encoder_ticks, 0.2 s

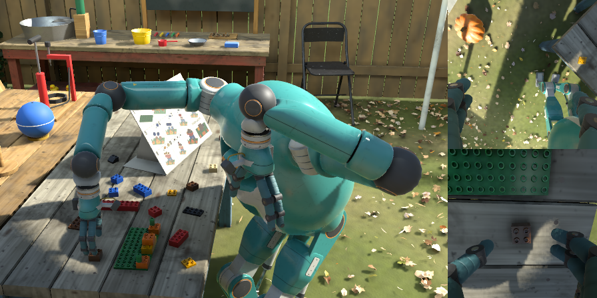R joints 116 49 -95 84 99 -70 4, 571 -98 60, 2 4 -100, 58 82 4, 74, tips 0 -46 145, 12 45 147, -12 45 147. L joints 92 104 -30 120 -58 111 -39, 355 339 326, 0 0 -100, 0 -100 0, 126, tips 0 75 145, 12 -74 147, -12 -74 147. Torso joints 388. Base. Camera 915 1045 887, -51 -75 -43, -83 56 0
3366,2600,965,3006,3178,1257,2091,74,0,-46,145,12,45,147,-12,45,147,3096,3234,1710,3415,1384,3309,1606,126,0,75,145,12,-74,147,-12,-74,147,388,0,0,2048

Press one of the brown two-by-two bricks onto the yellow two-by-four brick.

3366,2600,965,3007,3178,1257,2098,74,0,-46,145,12,45,146,-12,45,146,3096,3234,1710,3415,1384,3309,1606,126,0,75,145,12,-74,147,-12,-74,147,389,0,0,2048
